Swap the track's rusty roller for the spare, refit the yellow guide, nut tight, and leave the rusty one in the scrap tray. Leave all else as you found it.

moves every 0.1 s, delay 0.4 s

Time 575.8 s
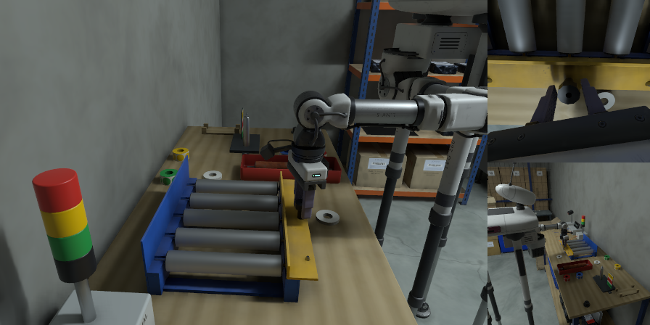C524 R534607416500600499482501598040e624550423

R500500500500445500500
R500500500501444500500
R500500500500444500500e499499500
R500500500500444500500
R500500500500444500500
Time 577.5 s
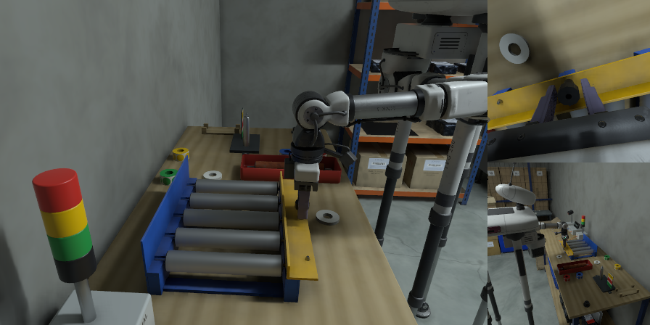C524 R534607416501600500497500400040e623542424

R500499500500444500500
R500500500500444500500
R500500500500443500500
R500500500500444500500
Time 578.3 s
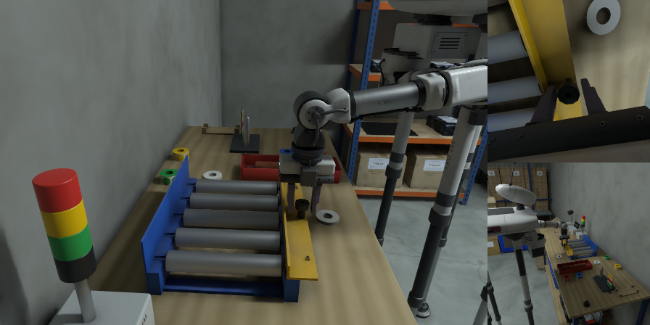C524 R533607416499600500600501508040e623535425

R500499500500447500460
R500499500501465500500
R500500500500489500500
R499500500500519500500
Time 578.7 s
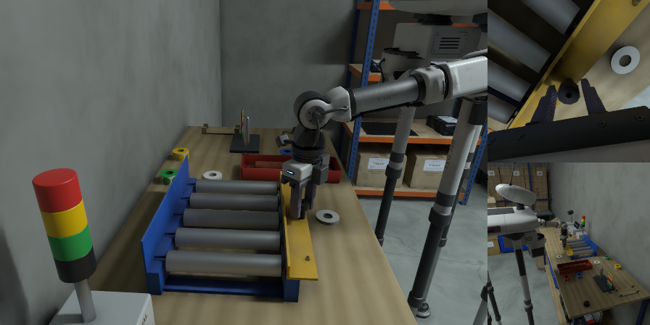C524 R534607416499600500562501579040e623531426

R500500500500543500500
R500500500500554500500
R500500499500556500500
R500500500500556500500
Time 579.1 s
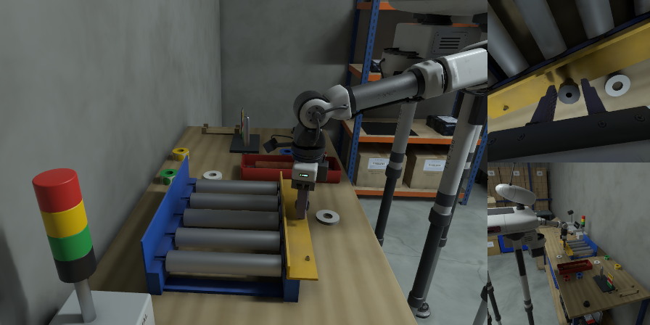C524 R534607416499600499529501596035e622527427

R500500499500556501500
R500501499500556501500
R500501499500556501500e503514497
R500501499500557501500
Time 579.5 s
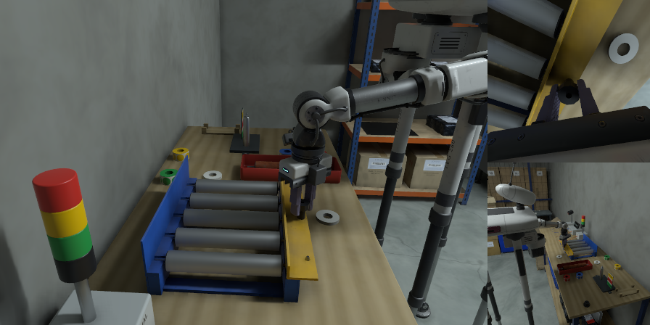C524 R533607416500600500588500547029e622532426

R500501499500557501500
R500501499500556501500
R500501499500556501500
R500501500500556501500
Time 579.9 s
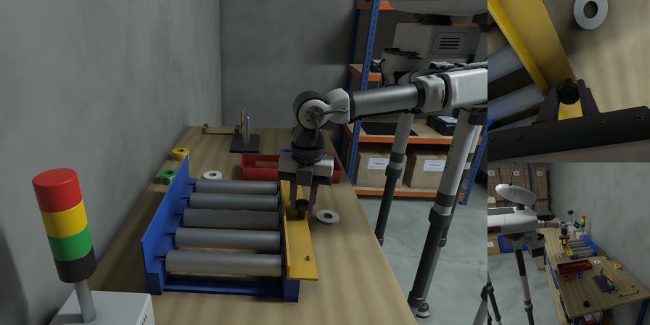C524 R533607416500600501594500466029e623537425

R500501500500556501500
R500501500501556501500
R500501500501556500500
R500501500501556500500
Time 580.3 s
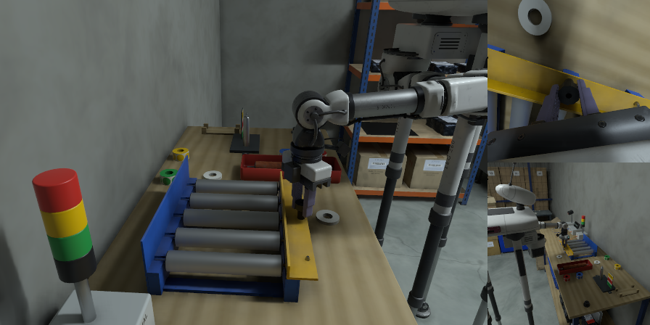C524 R533607416501600500547500412029e623540424

R500501500501556500500
R500501500501556500500
R500501500501557500500
R500501500501557500500
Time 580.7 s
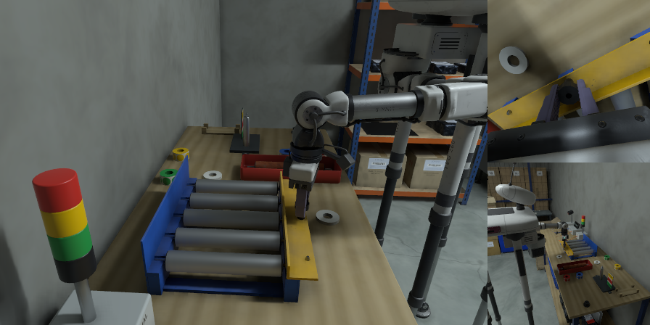C524 R533607416501600500457500410029e623543423

R500501500501556500500
R500501500501556500500
R500501500500556500500
R501501500500556500500
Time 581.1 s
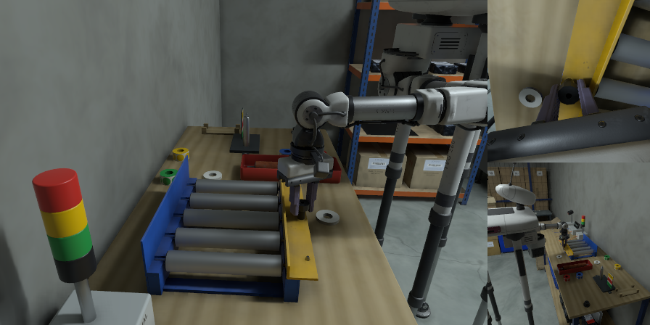C524 R533607416501600499408500461029e624546423

R501501500500556500500
R501501500500556500500
R501501500500553500512
R501501500500535500500
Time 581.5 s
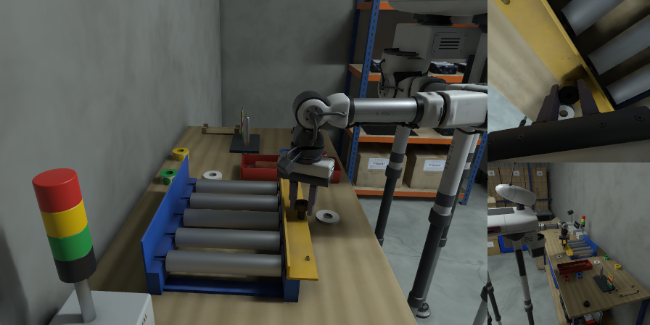C524 R533607416500600499414501551029e624548423

R501501500500515500500
R501501500500504500500
hold
hold
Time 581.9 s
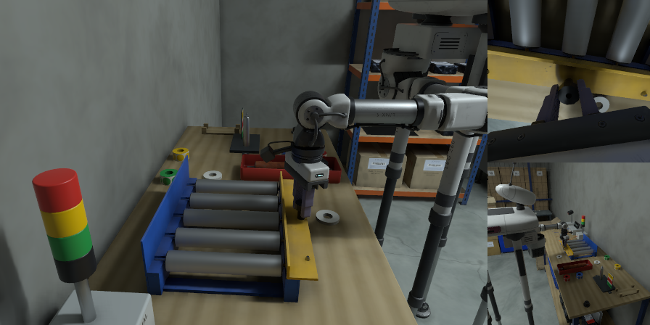C524 R533607416499600499469501595029e624549423

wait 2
R500500500500477500500e500501500
R500500500500454500500
R500500500500445500500
R500499500500444500500
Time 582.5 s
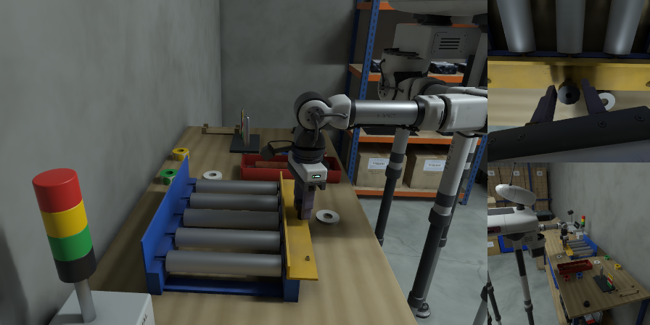C524 R534607416499600499482501598041e625550423

R500500500501443500500
R500500500501444500500
R500500500500444500500
R500499500500444500500e498498500
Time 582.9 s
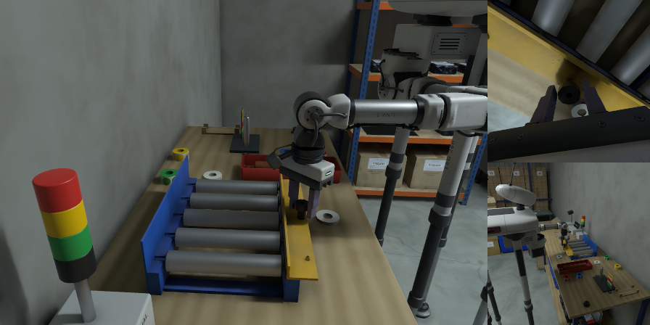C524 R534607416500600499427501568041e624549423

R500500500500444500500
R500500500500444500500
R500500500500444500500
R500500500501444500500
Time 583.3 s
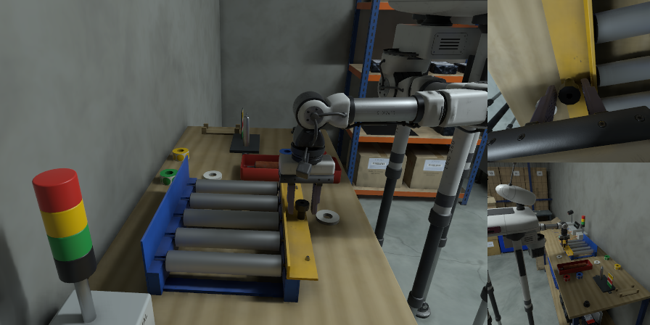C524 R534607416500600499400500491041e624547423

R500500500501444500500
R500500500500444500500
R500500500500444500500
R500500500500444500500
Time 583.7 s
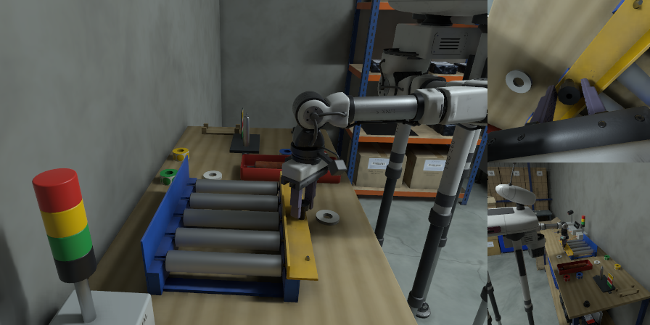C524 R534607416501600500432500427041e624545423

R499499500500444500500
R500499500500444499500
R500500500500444500500
R499500500500444500500e500494501
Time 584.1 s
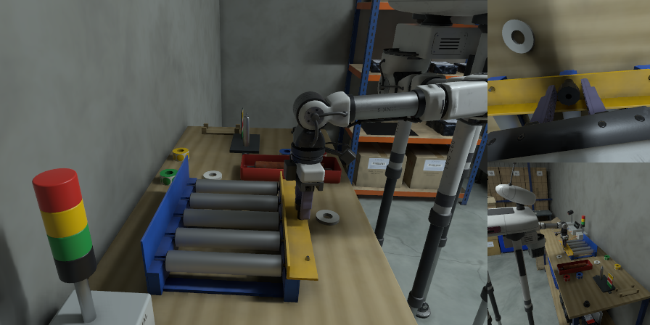C524 R534607416500600501518501402041e624543424

R500500500500444500500
R500500500500443500500
R500500500500443500500
R500499500500444500500
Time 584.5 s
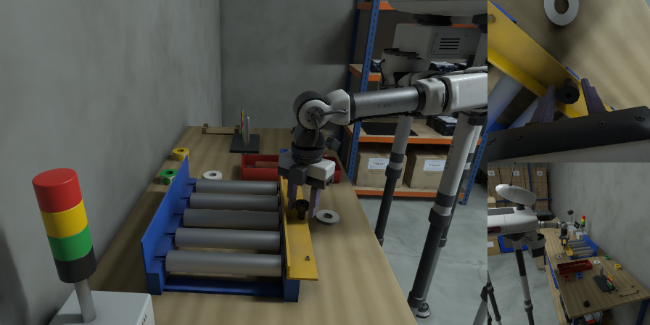C524 R533607416500600500585501447041e623539424

R500500500500444500500
R500500500500444500500
R500500500501444500500
R500499500501448500460e498491503
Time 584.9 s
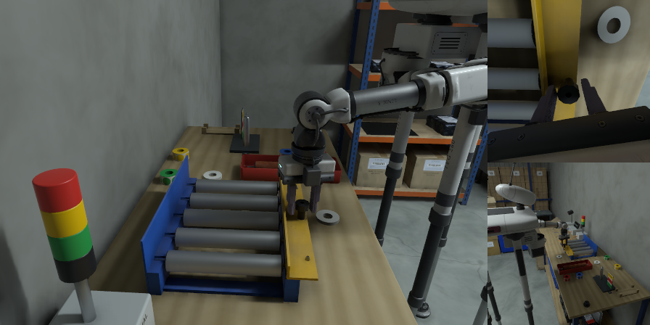C524 R533607416499600500598501518041e623535425

R500499500500466500500
R500500500500488500500
R500500500500517500500
R499500500500540500500
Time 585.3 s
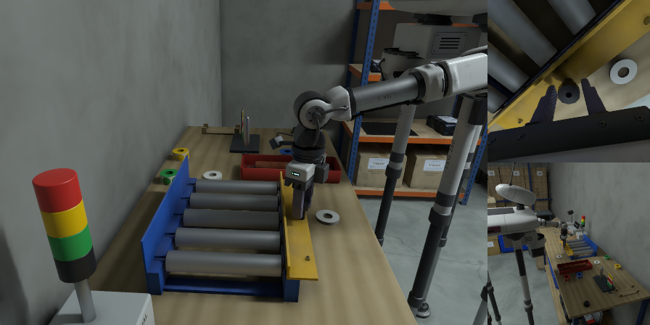C524 R533607416499600500544500590041e622529427

R499500500500550500500
R500501500500551500500
R500501500500551500500
R500501500500551500500
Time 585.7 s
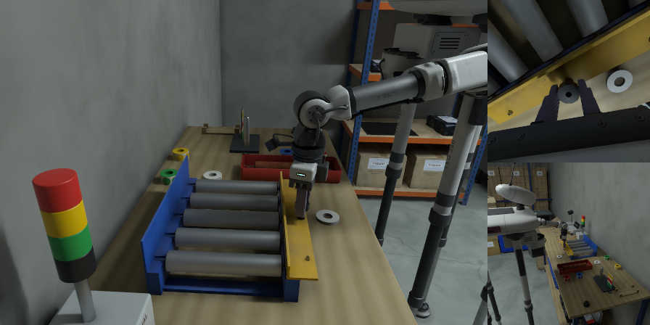C524 R534607416499600500543500590031e622529427

R500501500500552500500
R500501500500552501500
R500501500500551501500e502513497
R500501500500551501500
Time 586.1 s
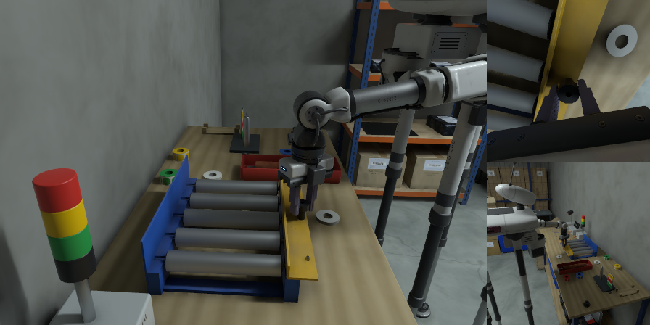C524 R533607416500600500593500536031e623533426

R500501500500551501500
R501501500500551501500
R501501500500552501500
R501501500500552500500
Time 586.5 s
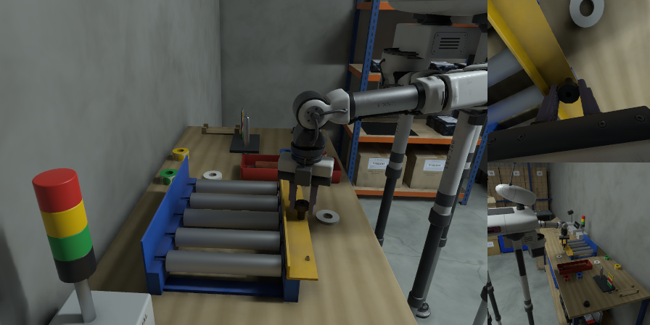C524 R533607416500600501592500462031e623537425

R501501500500551500500
R501501500501551500500
R501501500500551500500
R501501500500551500500
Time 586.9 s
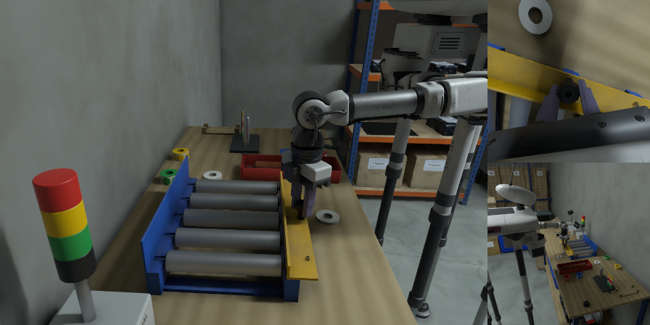C524 R533607416500600500540500408031e623541424

R501501500500551500500
R501501499500552500500
R501501499500552500500
R501501499500550500500
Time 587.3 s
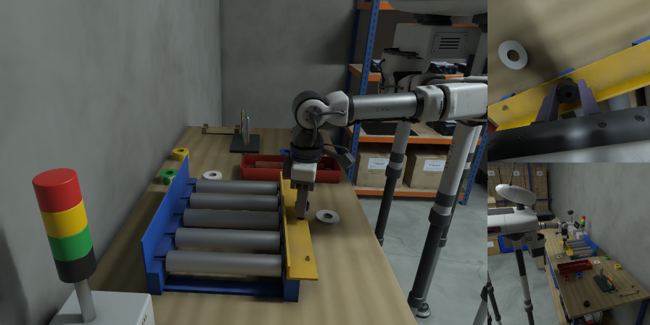C524 R533607416501600500475500403031e623543423

R501501499500545500500
R501501499500539500500
R500501501500537500500
R500501501500536500500
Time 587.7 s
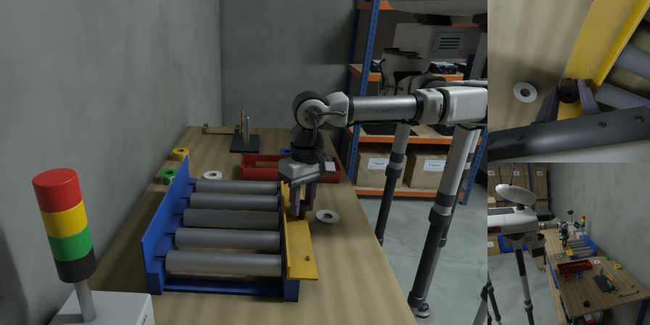C524 R533607416501600499410500456031e623545423

R501501501500536500500
R501501501500537499500e499508499
R501501501500538499500
R501501500500539500500
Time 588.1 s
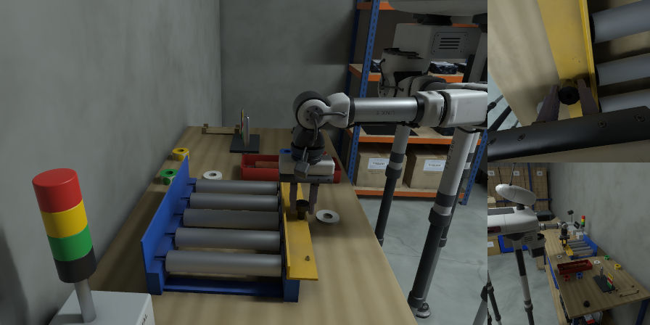C524 R533607416500600499401500512029e624547423

R501501500500538500500
R500501500500535500500
R500500500500523500500
hold
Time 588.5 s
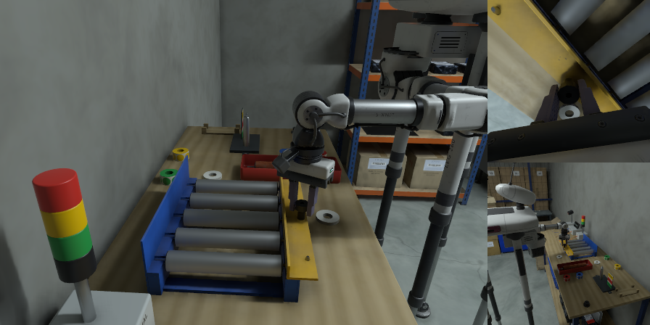C524 R533607416500600499420501560031e624549423

R500500499500502500500
hold
hold
R500500500500500500514
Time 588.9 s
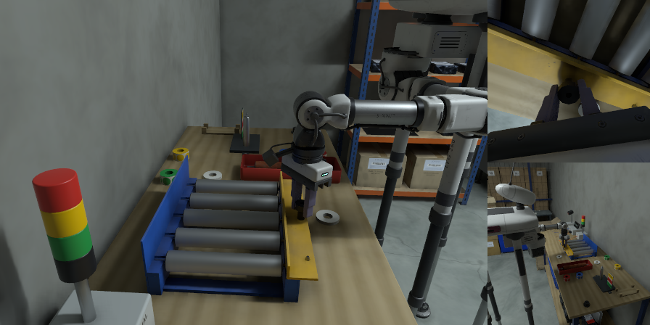C524 R533607416500600499448500586030e624550423

hold
hold
hold
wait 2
R500497500
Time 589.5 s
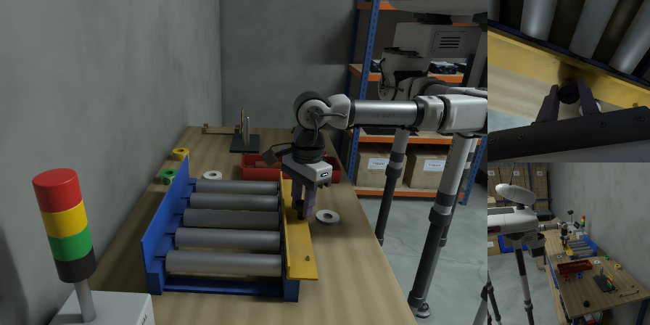C524 R533607416500600499450500587030e624550423

R502483500
R506468499
R519463499
R533465498500500500540
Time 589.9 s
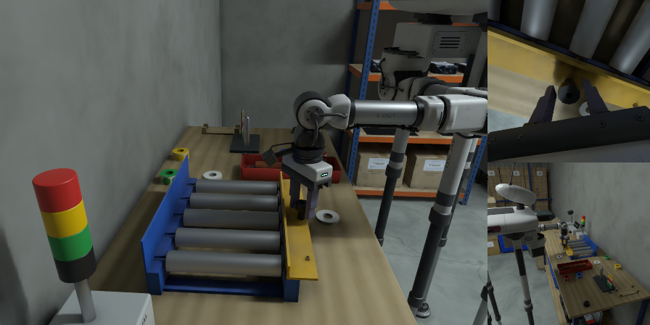C524 R533607416500600499450500587044e624550423

R543468497500499500540
R544471497500500500540
R537477498500500499540
R527483498501500499540
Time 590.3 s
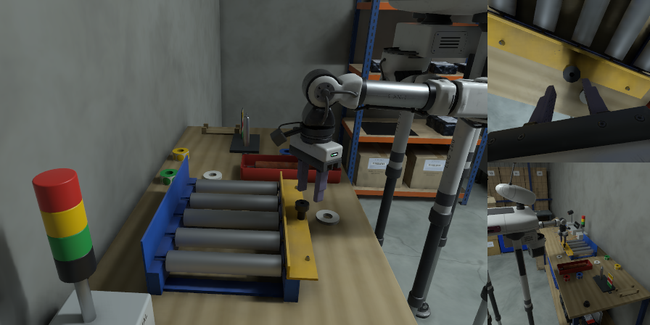C524 R539594416500600499450501587044e628545423

R515491499501500500540
R505497499500500500529
R500500500
hold
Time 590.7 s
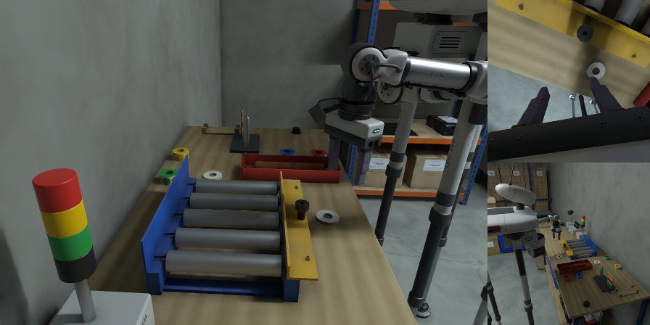C524 R555584415500600499450501586066e644539427

hold
hold
hold
hold
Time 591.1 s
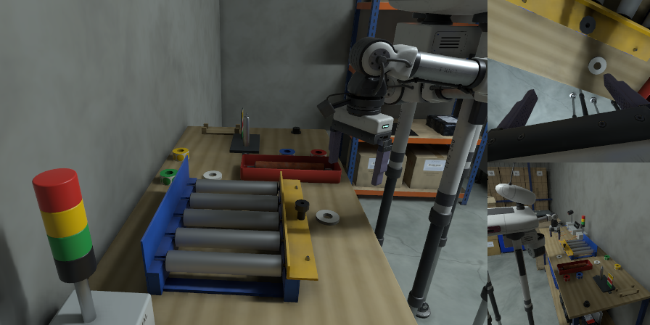C524 R558581414500600499450501586110e647539429

hold
hold
hold
hold
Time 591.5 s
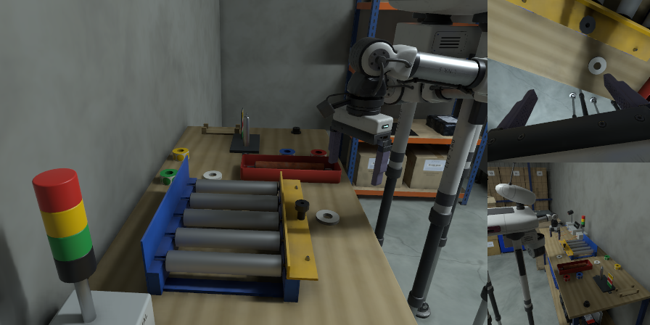C524 R558581415500600499450501586110e647539429

hold
hold
hold
hold
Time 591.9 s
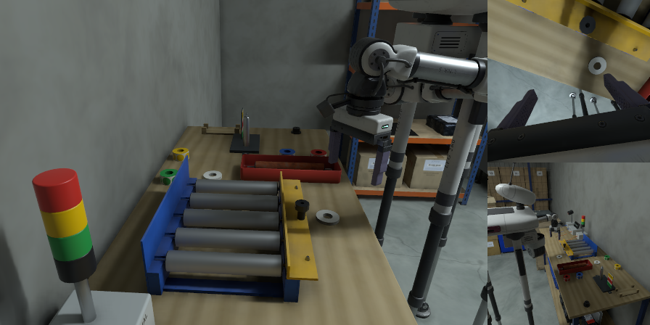C524 R558581415500600499450501586110e647539428

done
